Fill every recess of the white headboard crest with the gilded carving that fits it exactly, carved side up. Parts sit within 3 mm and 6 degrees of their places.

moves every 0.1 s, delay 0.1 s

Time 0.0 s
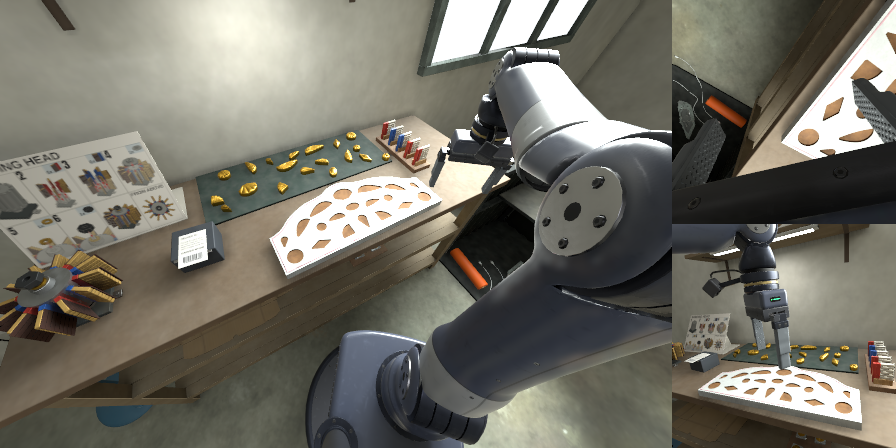C551 R572590352500600500402500520110e547524272

hold
R500497499
R500490499e500491500
R500482500e500482500
R500476500e500478500
R500475499e500479500
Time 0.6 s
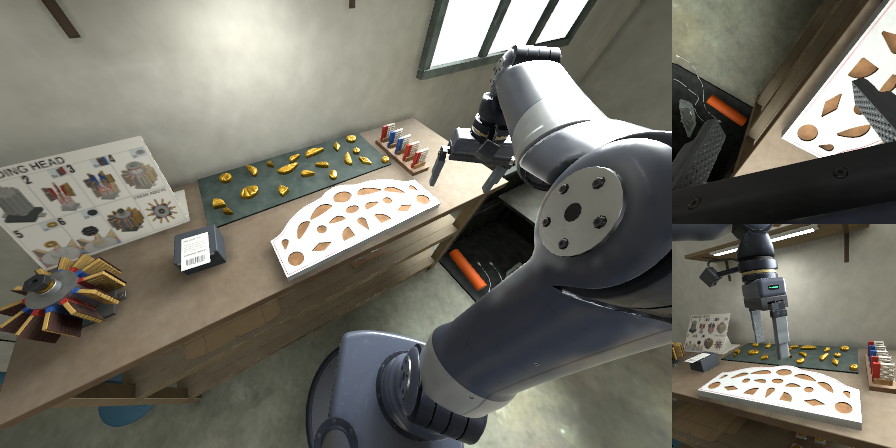C551 R572589352500600500402500520110e547525272

R501476499e500479500
R501479500e500479500
R500480500e500479500
R500484499e500479500
R500491499e500485500
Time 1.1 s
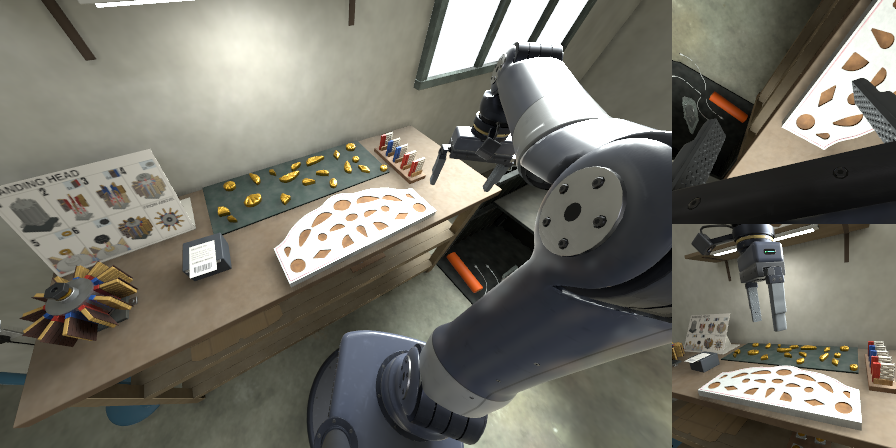C551 R572589352500600500402500520110e547524272

hold
hold
hold
hold
hold
B502499504
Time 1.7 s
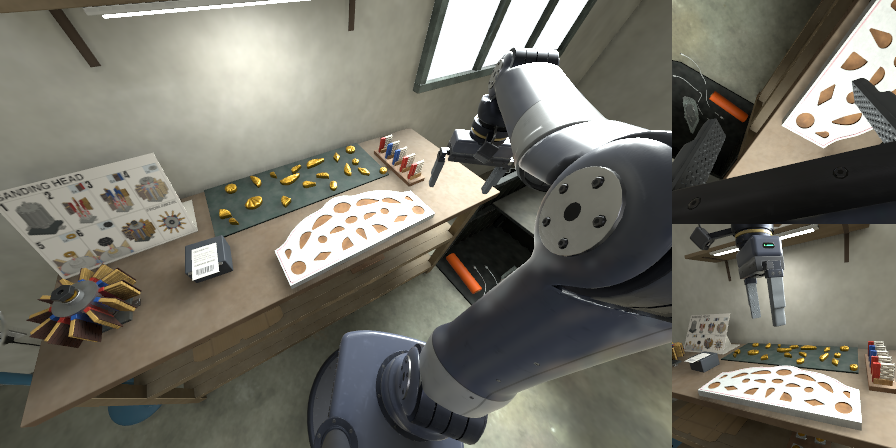C551 R572590352500600500402500520110e547524272

B505497514
R501500500 B510495526
B516493537
B520492548
B524490558
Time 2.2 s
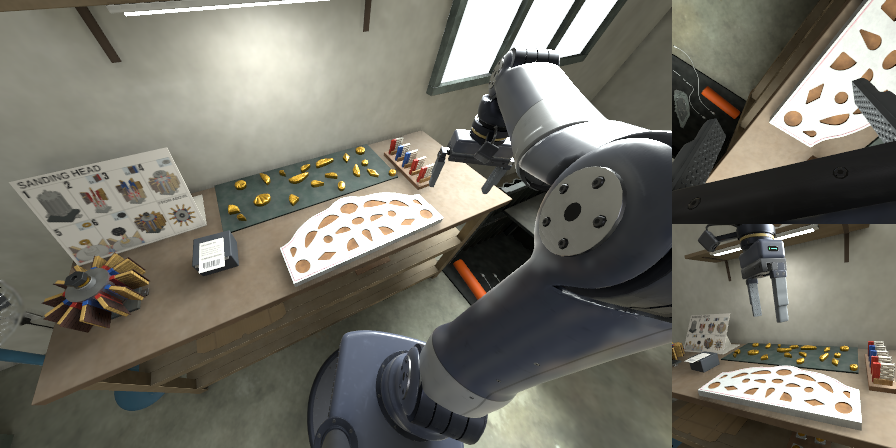C551 R572590352500600500402500520110e547524272

B527489566
B530488571
B531487574
B532487577
B531487577
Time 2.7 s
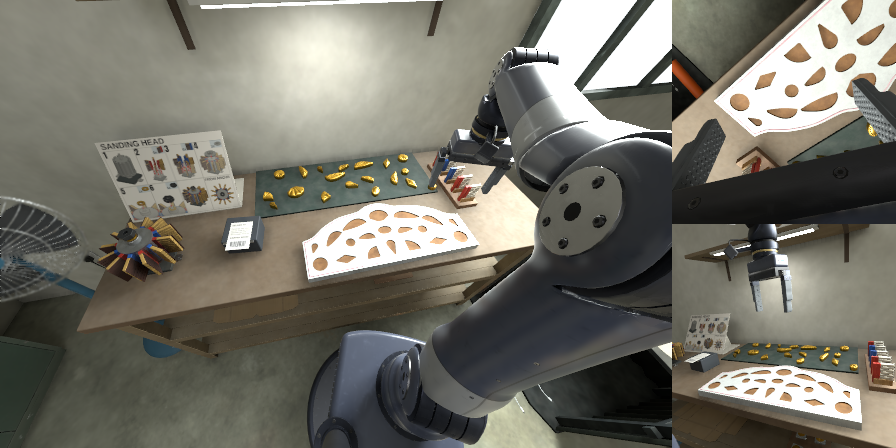C551 R572590352500600500402500520110e547524274

B530488573
B528488569
B526489562
B522491552
B517493542
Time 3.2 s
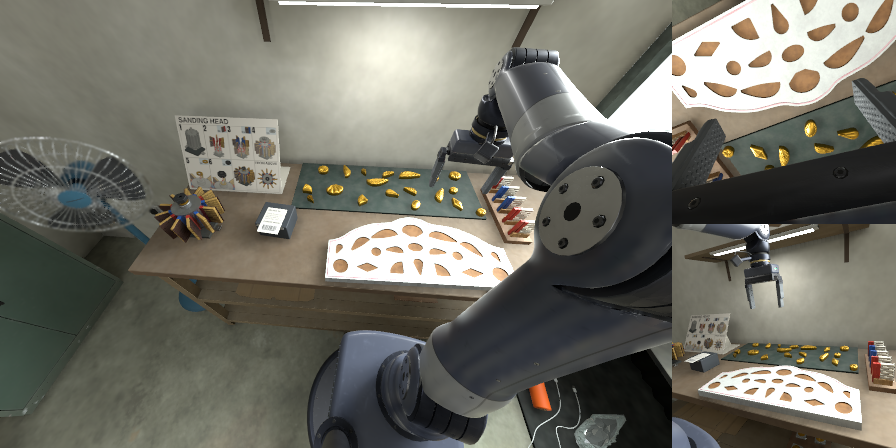C551 R572590352500600500402500520110e547524272

B512494532
B508496520
hold
hold
hold
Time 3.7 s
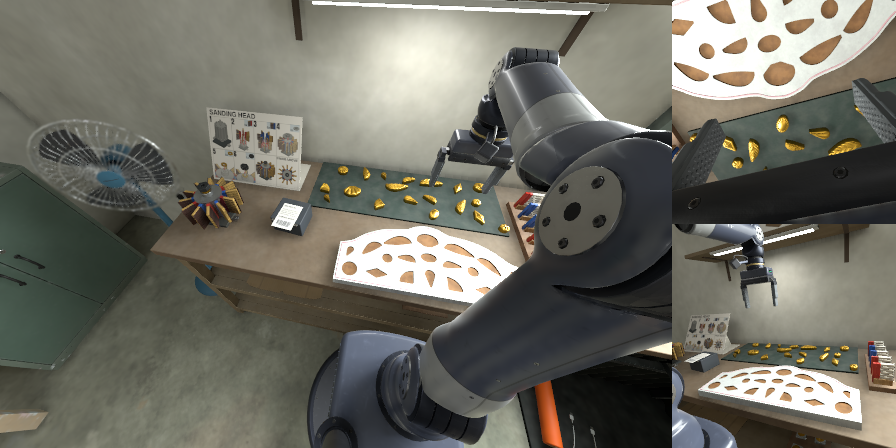C551 R572590352500600500402500520110e547524272

hold
hold
R501509509500501500466
R502520520500503500500
R504533533500505500500
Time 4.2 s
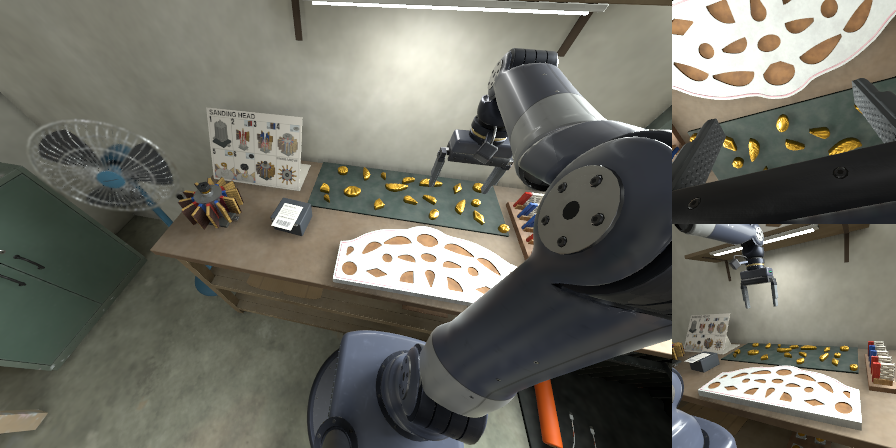C551 R572593355500600500402500521103e549525276

R505542543500506500500
R505546547500508500500
R505548548501509500500
R505547547501509500500
R505546546501510500500
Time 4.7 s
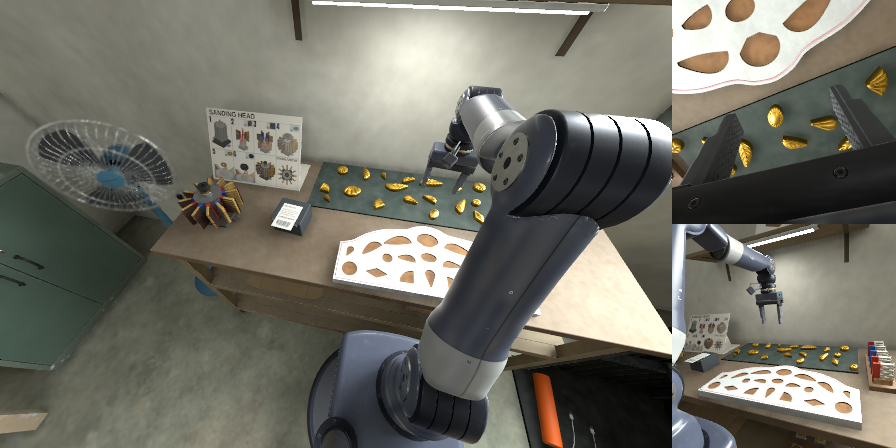C551 R574614376500600499405500533076e553534298

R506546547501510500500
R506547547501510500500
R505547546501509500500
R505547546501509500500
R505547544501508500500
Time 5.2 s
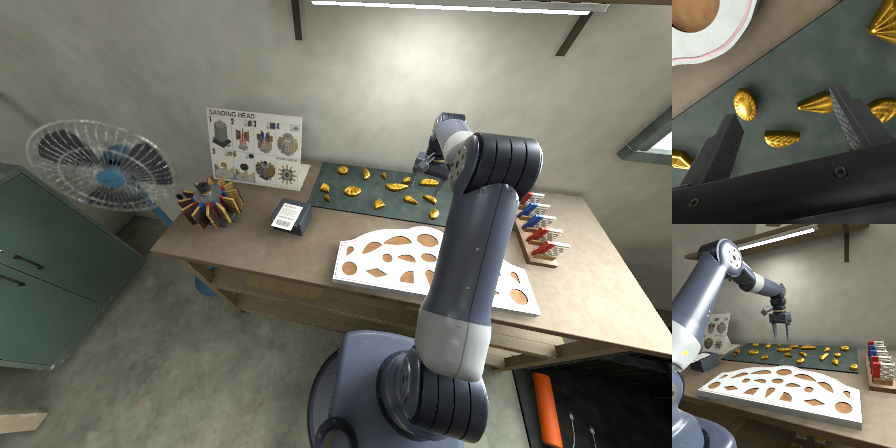C551 R577640402500600499413500549076e559556324

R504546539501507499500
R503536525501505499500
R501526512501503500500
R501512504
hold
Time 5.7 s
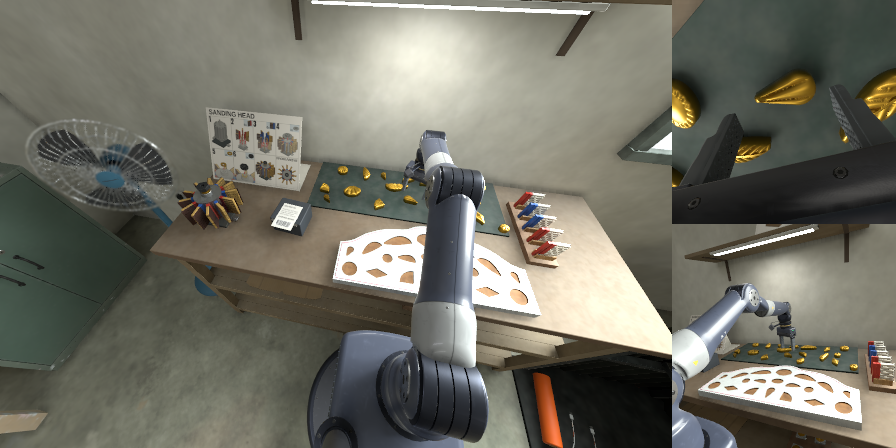C551 R579661419500600499419501558076e561582339

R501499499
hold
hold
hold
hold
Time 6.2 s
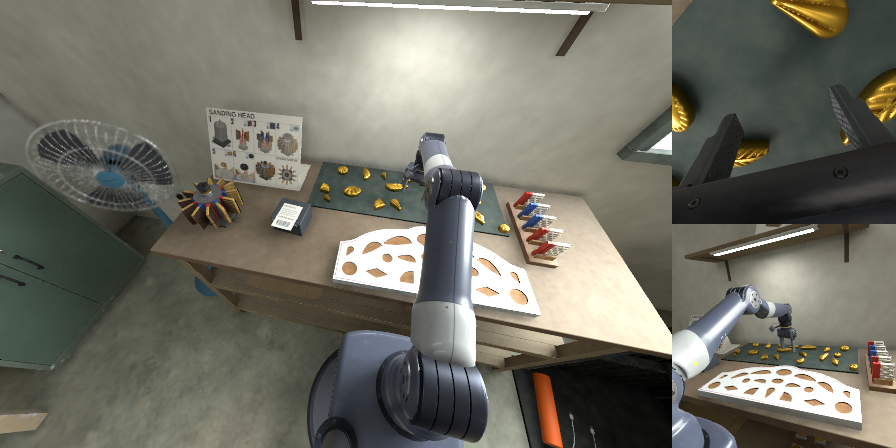C551 R579662419500600500419500559076e561582339

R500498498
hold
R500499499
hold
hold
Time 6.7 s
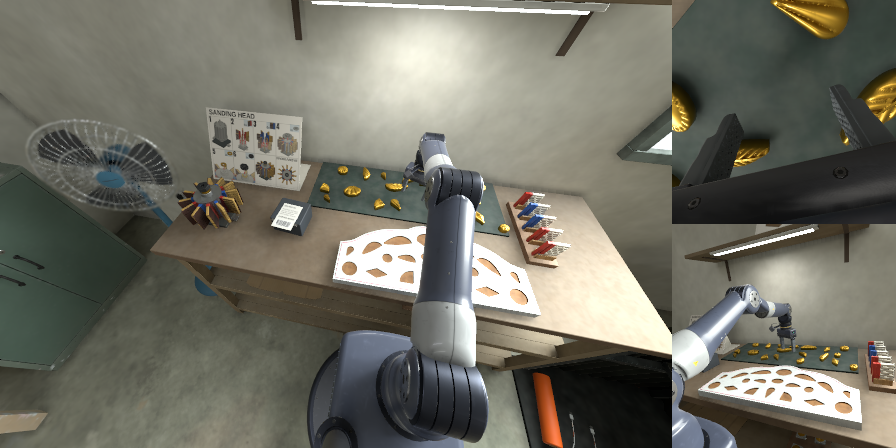C551 R579662419500600500419500559076e561582339

R501497505503509501497
R502496513506519502500
R503495520509530503500
R503494523512539505500
R503493524513544508500
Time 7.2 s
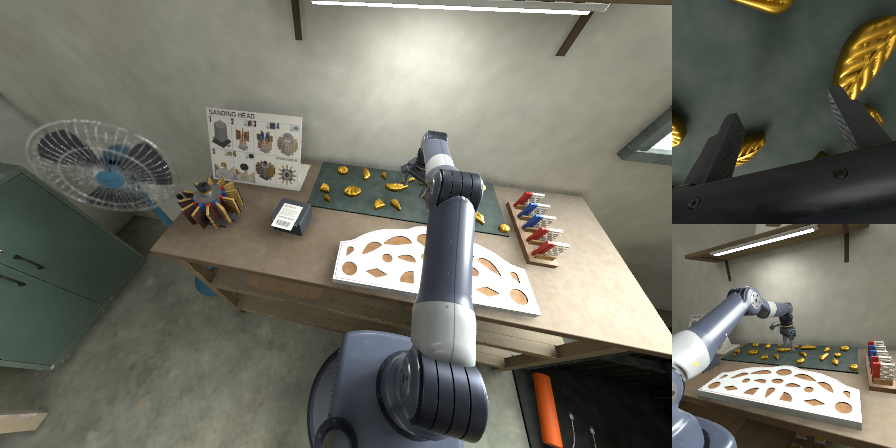C551 R580660427498599513451488586073e562583339

R503493522513545511500
R502494521512544514500
R503493521512543516500
R503494520512542517500
R503494520511543520500
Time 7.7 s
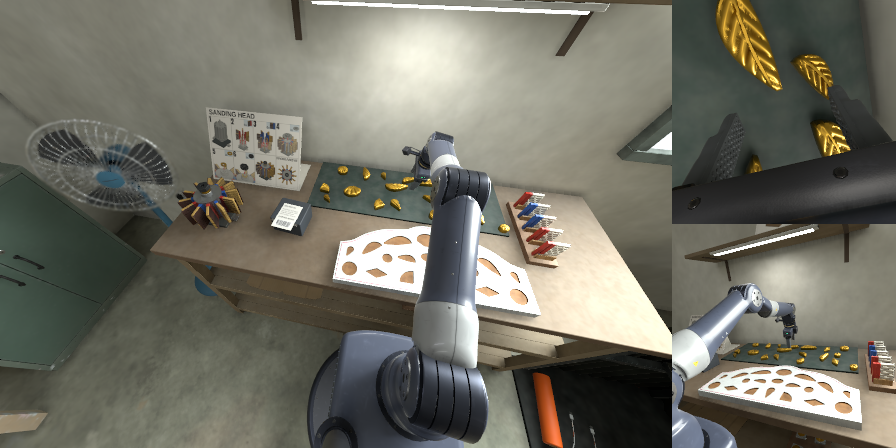C551 R581657439494592538534466587073e564581338

R502495521511542523500
R503496522511539524500
R503499523510538526500
R503503522510536527500
R503509514508528522500
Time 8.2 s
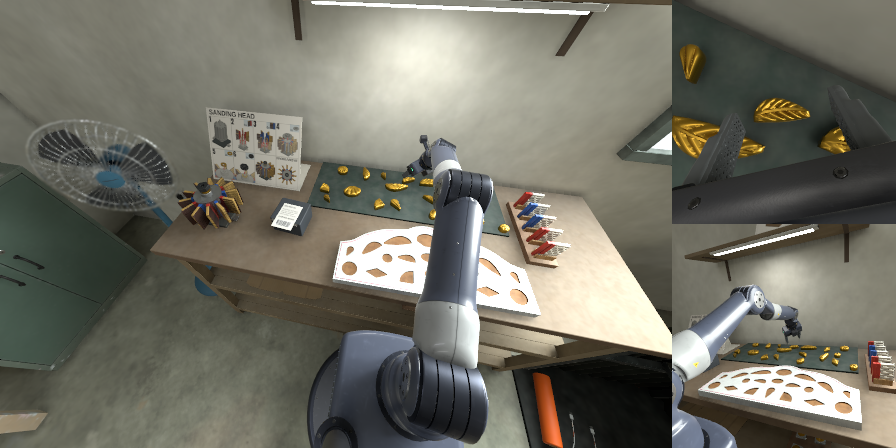C551 R583657452490579561594487532073e566584338

R502510504505517515500
R500507499502508507500
R500502498501503502500
hold
hold
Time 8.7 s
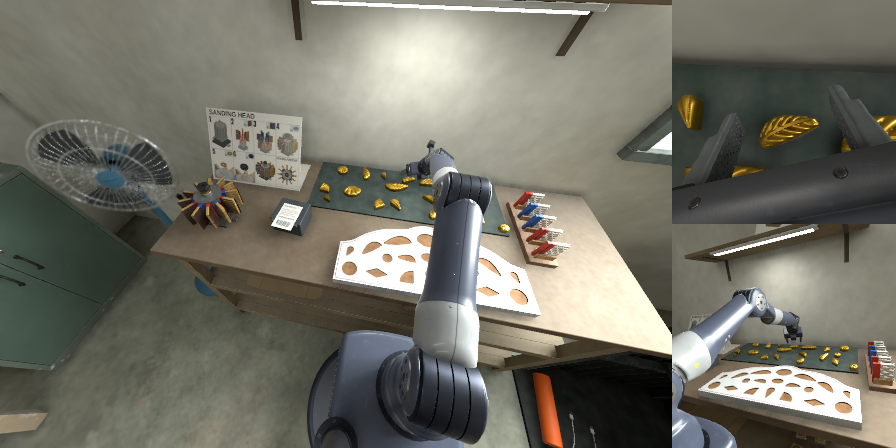C551 R583660453490574566599500515073e567585339

R497500496494499499494
R496500493490499499500
R498500495492499499500
R500500497497500499500
hold
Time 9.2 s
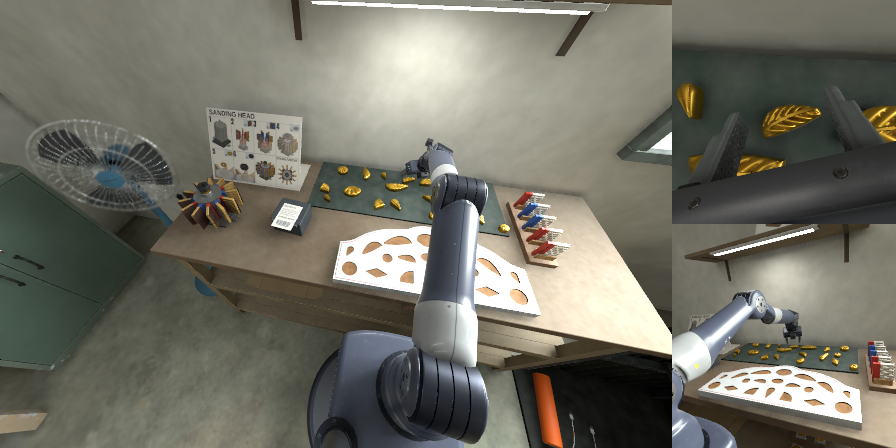C551 R582661451491581558599500516067e566587339

hold
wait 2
R500504499500501500500
R500509499500502500500
R500513499
R500513499500500500497
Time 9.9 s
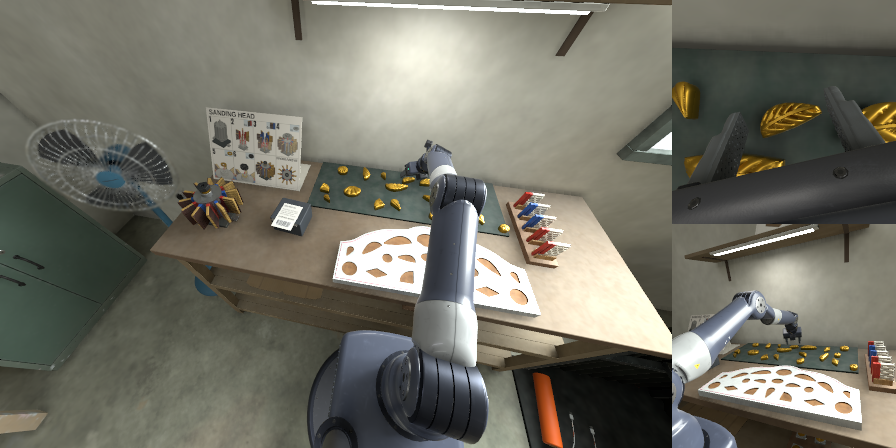C551 R582663451492581558599500514067e566588340

R500511499500500500500
R500506499500500500497
R500504499
R500502499500500500497
hold
